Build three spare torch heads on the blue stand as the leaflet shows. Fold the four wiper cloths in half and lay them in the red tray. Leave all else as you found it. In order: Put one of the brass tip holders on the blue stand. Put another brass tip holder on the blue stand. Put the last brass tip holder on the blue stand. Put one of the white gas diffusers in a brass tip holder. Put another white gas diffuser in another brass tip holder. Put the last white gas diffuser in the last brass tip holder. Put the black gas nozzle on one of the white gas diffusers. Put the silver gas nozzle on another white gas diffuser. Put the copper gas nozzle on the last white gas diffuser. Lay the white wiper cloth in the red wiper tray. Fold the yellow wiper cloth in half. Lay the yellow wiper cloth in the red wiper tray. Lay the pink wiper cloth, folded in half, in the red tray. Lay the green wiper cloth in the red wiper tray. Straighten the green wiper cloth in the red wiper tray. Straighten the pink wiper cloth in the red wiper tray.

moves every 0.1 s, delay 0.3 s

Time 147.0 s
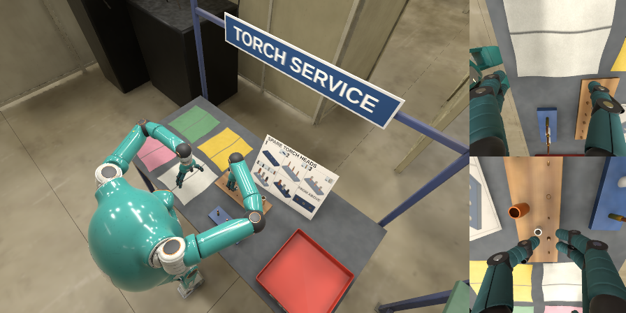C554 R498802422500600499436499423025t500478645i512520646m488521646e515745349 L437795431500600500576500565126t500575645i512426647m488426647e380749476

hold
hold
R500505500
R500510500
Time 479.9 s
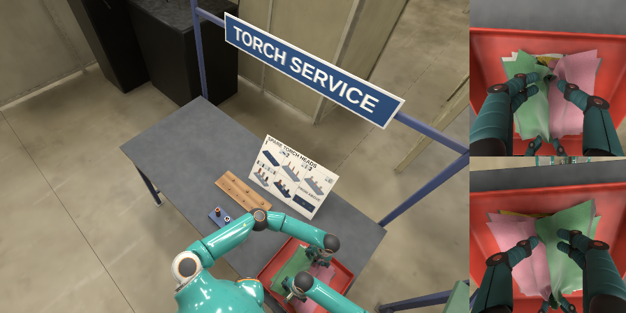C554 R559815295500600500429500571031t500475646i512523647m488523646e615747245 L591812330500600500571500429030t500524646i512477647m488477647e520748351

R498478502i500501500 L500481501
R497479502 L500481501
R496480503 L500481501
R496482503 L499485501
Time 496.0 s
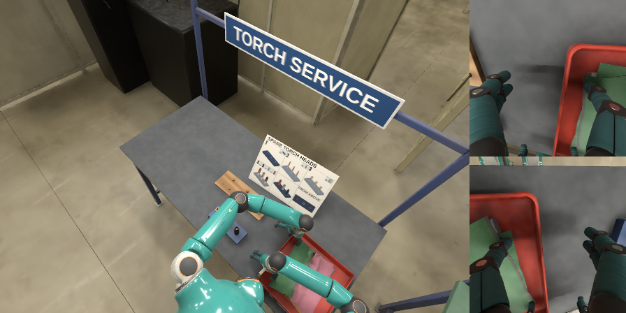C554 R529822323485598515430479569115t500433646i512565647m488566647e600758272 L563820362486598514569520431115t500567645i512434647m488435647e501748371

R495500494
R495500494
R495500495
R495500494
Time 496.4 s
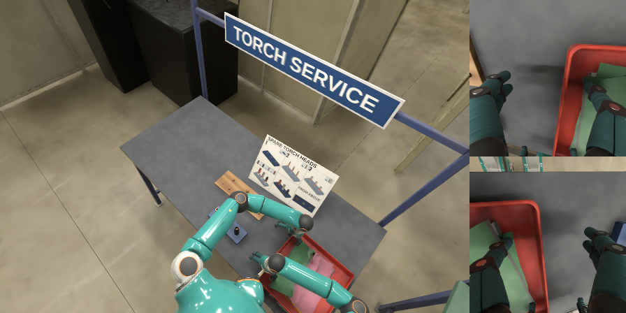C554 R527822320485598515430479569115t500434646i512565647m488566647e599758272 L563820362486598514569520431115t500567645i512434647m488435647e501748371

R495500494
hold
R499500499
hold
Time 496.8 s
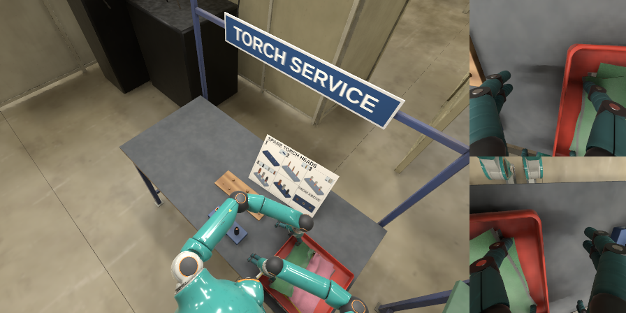C554 R525822318485598515430479569115t500434646i512565647m488566647e599758272 L563820362486598514569520431115t500567645i512434647m488435647e501748371

hold
R500496501
R501493502 Lt500499500
R503495505 L500500500
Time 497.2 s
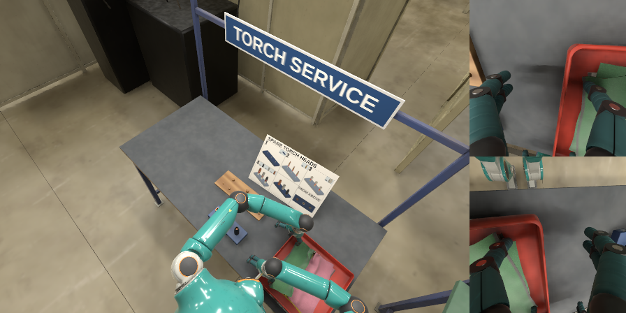C554 R525822317485598515430479569115t500434646i512565647m488566647e599758272 L563820362486598514569520431115t500567645i512434647m488435647e501748371

R505498507
R505502507
R504505505
R501506502 L500500500t500500501
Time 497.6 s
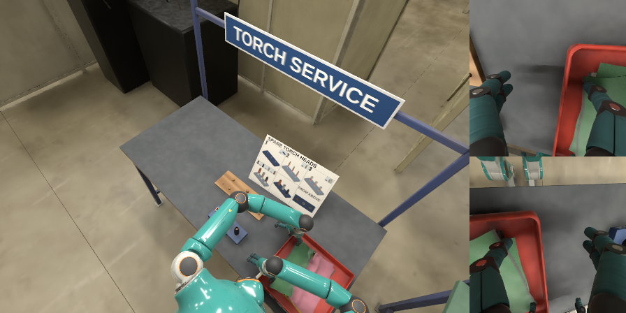C554 R525820319485598515430479569115t500434646i512565647m488566647e599757272 L563820362486598514569520431115t500566645i512434647m488435647e501748371

R500505500
L500500501
L502500501
L504500502
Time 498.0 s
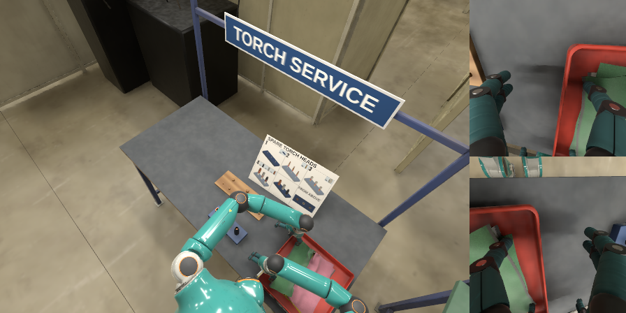C554 R527821320485598515430479569115t500434646i512565647m488566647e599758272 L563820362485598514569520431115t500567646i512434647m488435647e501748371

Rt500499500 L505500502
L506500502t500500499
L506500503
L506500502
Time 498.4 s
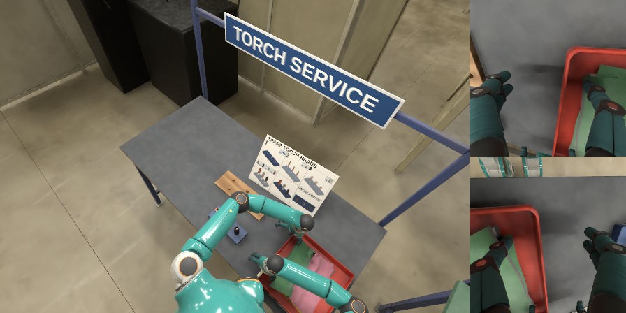C554 R527822320485598515430479569114t500434646i512565647m488566647e599758272 L564820363485598514569520431115t500566646i512434647m488435647e501748370

L506500501
L506500501
L506500502
L504500501
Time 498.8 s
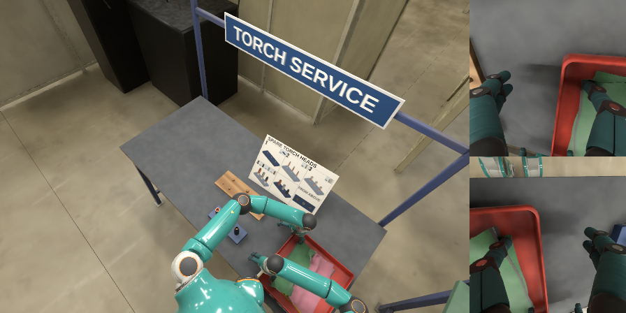C554 R527822320485598515430479569115t500433646i512565647m488566647e599758272 L567820363485598514569521431115t500566645i512434647m488435647e503748369

hold
hold
R500493500t500501500 L500492500
R500484500 L500484500
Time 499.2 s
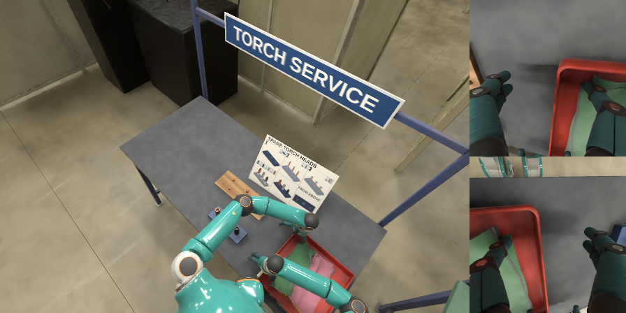C554 R527822320485598515430479569115t500433646i512565647m488566647e599758272 L569820364485598514569521431115t500566645i512434647m488435647e505749367

R500477500 L500477500
R500475500 L500476500
R501476499t500499500 L501477499
R502479497499500499500e501482500 L503480497
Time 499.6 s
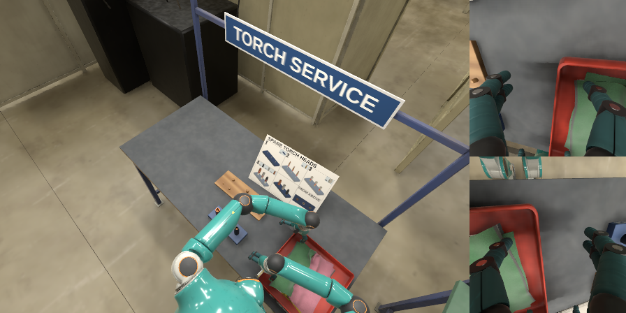C554 R527817320485598515430479569114t500434646i512565647m488566647e599756272 L569815364485598514569521431115t500566645i512434647m488435647e505747368

R507481494498500498500 L506481492498500498500
R511482489497500497500 L510481487497500497500
R515484485496500496500 L513485482496500496500
R518484483495500496500 L516485478496500495500
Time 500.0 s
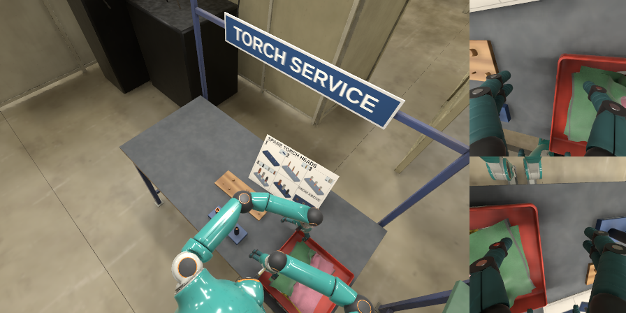C554 R528806319487598514430481569115t500433646i512565647m488566647e600747272 L570804362487598513570519431115t500566645i512434647m488435647e505740367

R519486481495500495500 L517486477495500495500
R519488480495500495500 L518488477495500495500
R518489482495500495500 L516490479495500496500
R516491485495500496500 L514491481496500496500
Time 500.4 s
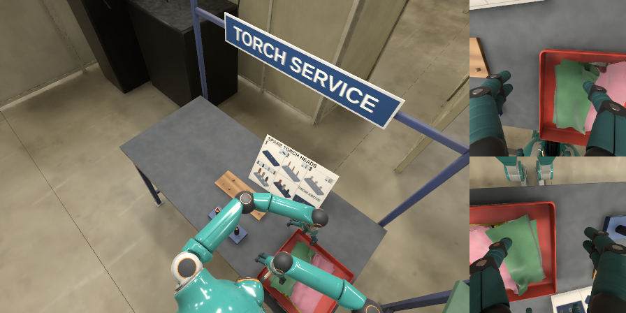C554 R535800312492599508430489570115t500433646i512565647m488566647e603742269 L576798354492599508570511430115t500566645i512434647m488435647e507738366

R512493489496500497500 L510493487497500497500
R508495493498500498500 L506495491498500498500
R503497497499500499500 L503497495
R501499499
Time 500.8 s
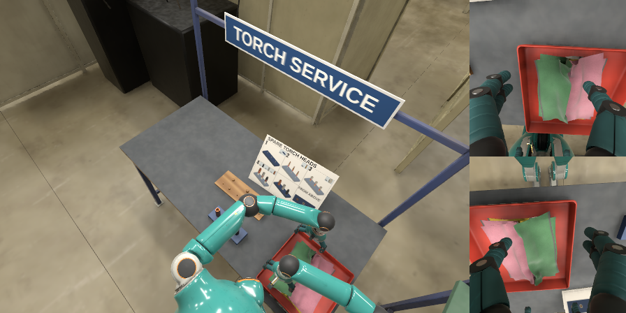C554 R543795305498600501429498570115t500433646i512565647m488566647e606737263 L582794345499600502571502429115t500566645i512434647m488435647e511737362

hold
hold
L503503497501500501500t500498501i500501500m500501500
L506507493503500503500t500493502i500505501m500505501
L509512489504500504500t500496500i500504500m500505500
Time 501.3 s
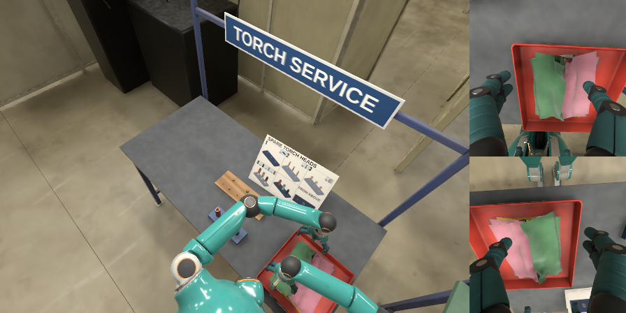C554 R544794303500600500429500570115t500433646i512565647m488566647e607736262 L584792343500600500571500429115t500566645i512434647m488435647e511737361

L511517487505500504500i500504500
L512522486505500505500t500499499i500503499m500504499
L513525485505500505500i500503500m500504500
L512527486505500504500t500498500i500504500m500504500
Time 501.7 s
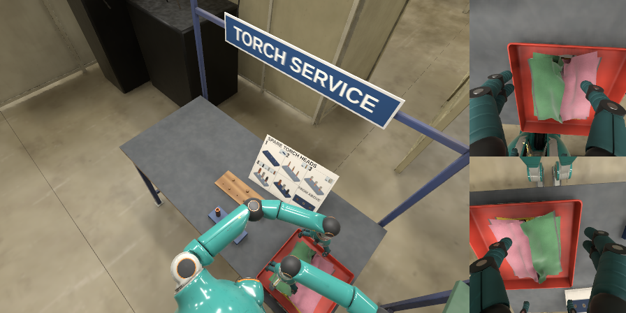C554 R544794303500600500429500570115t500433646i512565647m488566647e607736262 L586795341496600504571505430107t500562647i512438647m488438647e516738356

L511527487504500503500t500497500i500504500m500503500
L508525490503500502500t500496500
L505524494502500502500t500498500i500501500
L503521497t500494501i500505501m500506501
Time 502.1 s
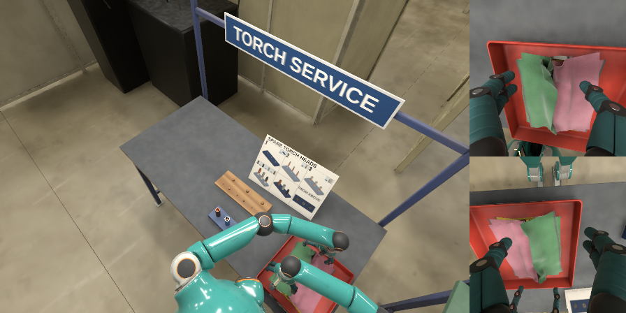C554 R544794303500600500429500570115t500433646i512565647m488566647e607736262 L592808334488599512570517431100t500560646i512442647m488443647e527745339

L501517498t500499500i500501500m500501500
L500512500t500497500i500503500m500503500
L500509500t500501499i500499499m500498499
L500506500m500498500
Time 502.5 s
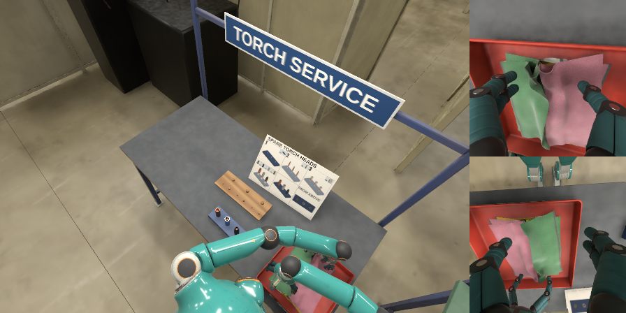C554 R544794303500600500429500570115t500433646i512565647m488566647e607736262 L594817332485598514570520431092t500555646i512446647m488447647e529751333

L500503500
Lt500502500i500499500
Lt500503500
hold
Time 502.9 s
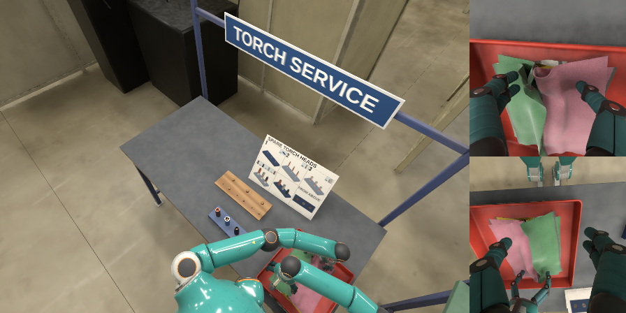C554 R544794303500600500429500570115t500433646i512565647m488566647e607736262 L594820332486598514570520431091t500554645i512446647m488446646e529752332

hold
R505499495 L501502499t500504501
R511499489
R515499484 L502502497
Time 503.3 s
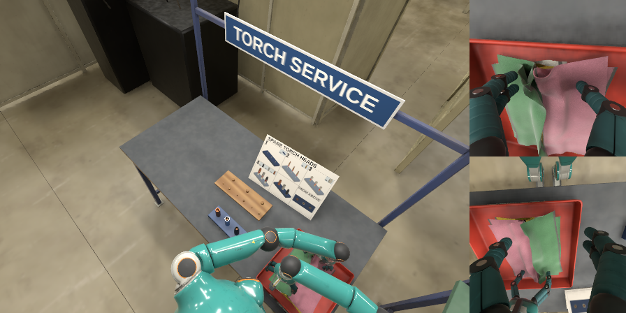C554 R544794303500600500429500570115t500433646i512565647m488566647e607736262 L594820332486598513570519431092t500555645i512445647m488445647e529752333

R517498482 L503502495t500504500
R518498480 L504503493
R518498479 L504503493t500504499
R517497481 L504502493
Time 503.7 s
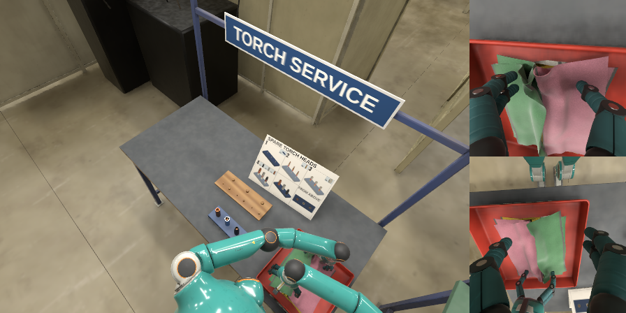C554 R548794299500600500429500570115t500433646i512565647m488566647e610736256 L594820331487598513570519431093t500555646i512445647m488445647e529752332

R515497483 L504502492
R512498485 L505502492
R510498488 L505502492
R507498491 L504502492
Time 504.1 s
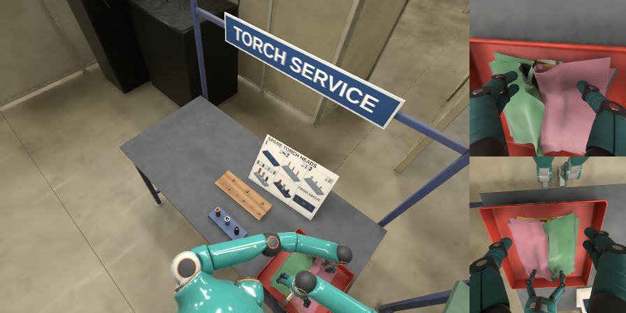C554 R555793290499600500429499570115t500433646i512565647m488566647e614735244 L596820329487598513570519431094t500556646i512445647m488445647e531752327

R504499494 L503502493t500502500
hold
R501500500
L499502499
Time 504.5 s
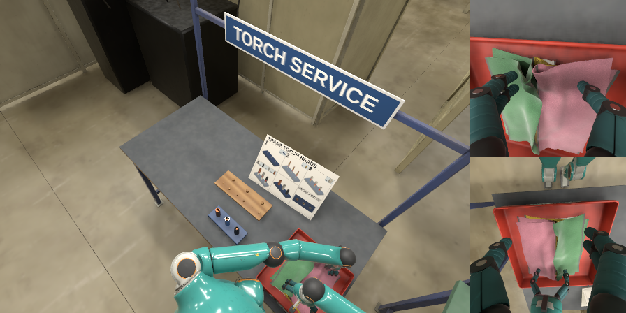C554 R560792285499600500429500570115t500433646i512565647m488566647e616734234 L599820325486598513570519431095t500557645i512445647m488445647e533754315

Lt500501500e500501500
Re500496501
Le500501501
hold
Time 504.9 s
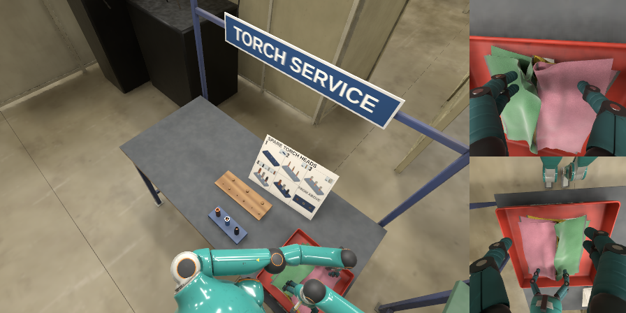C554 R560792284500600500429500570115t500433646i512565647m488566647e616734234 L599820325487598513570519431095t500557645i512445647m488445647e533754313

Lt500501500
hold
hold
L499500499
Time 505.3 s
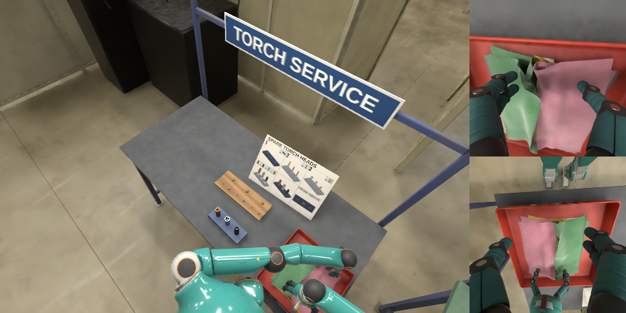C554 R560792284500600500429500570115t500433646i512565647m488566647e616733234 L599820325486598513570519431095t500557645i512445647m488445647e533754314

L500496499t500500501i500501500
L500491500t500497500i500502500m500502500
L500486502t500492501i500506501m500505501
L498484506501500500500t500498500i500502500m500501500
R500500500 L495484510t500491500i500508500m500507500
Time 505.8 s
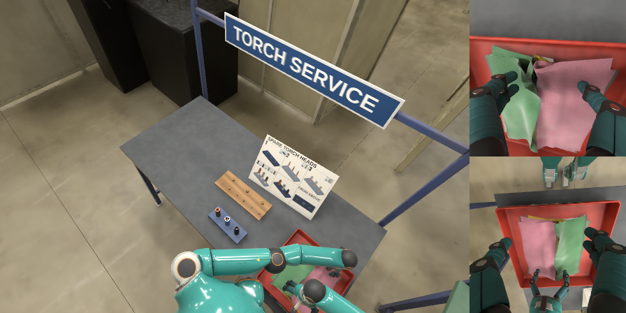C554 R560792284500600500429500570115t500433646i512565647m488566647e616733234 L600819325486598513570519431094t500556646i512446646m488445647e534753313

L490486515t500500499i500503499m500502499
L487490516t500499500i500503500m500504500
L486495517t500500499i500502500m500504500
L485499517t500497500i500503500
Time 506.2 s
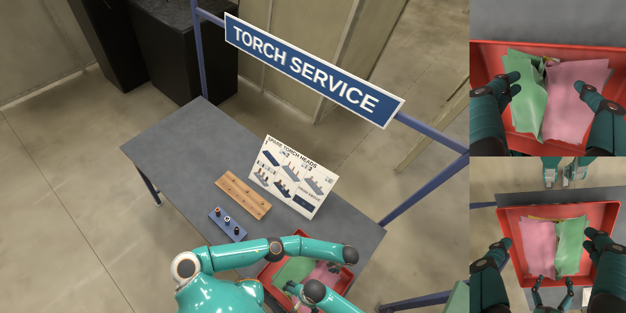C554 R560792284500600500429500570115t500433646i512565647m488566647e616733234 L597811329486598515570520431080t500549646i512452647m488451647e531747327

L485501515t500496500i500504500m500505500
L486502514t500496500i500504500m500504500
L487503513t500497500i500505500m500505500
L488505512t500497500
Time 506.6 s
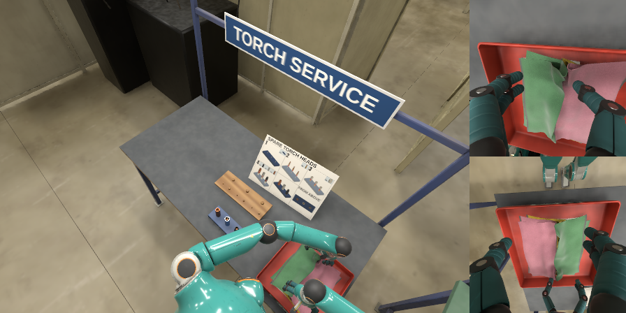C554 R560792284500600500429500570115t500433646i512565647m488566647e616733234 L592810335486598515570520431077t500549645i512454646m488454647e527745338

L489507511t500497500
L489508510t500497500i500503500m500502500
L490509509t500493500i500506500m500506500
L492511508t500499500i500501500m500501500
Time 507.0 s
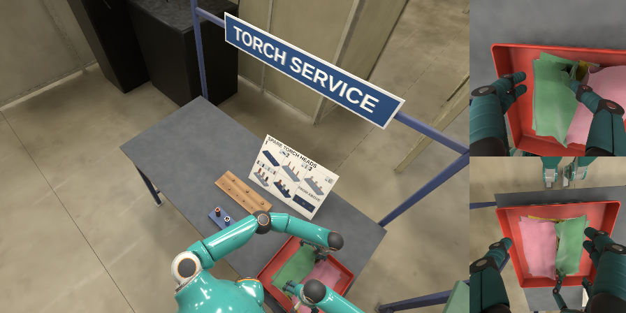C554 R560792284500600500429500570115t500433646i512565647m488566647e616733234 L586812341486598515570520431068t500544645i512459646m488459647e522745349

L494511506t500499500i500498500m500499500
L495511504t500501500i500497500
L497509503t500501500
L498506502
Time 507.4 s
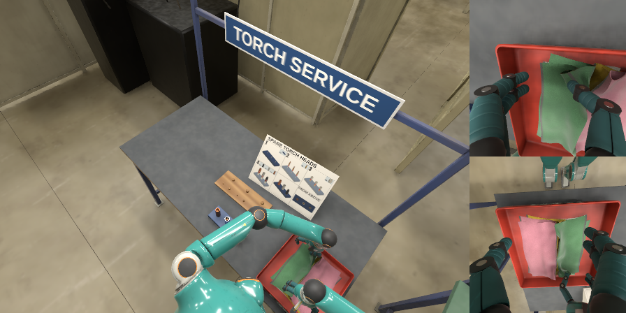C554 R560792284500600500429500570115t500433646i512565647m488566647e616733234 L582817345486598514570520431062t500541645i512461646m488461647e519747353

L499500501
L500495500
L500489500499500499500
L500485499497500498500
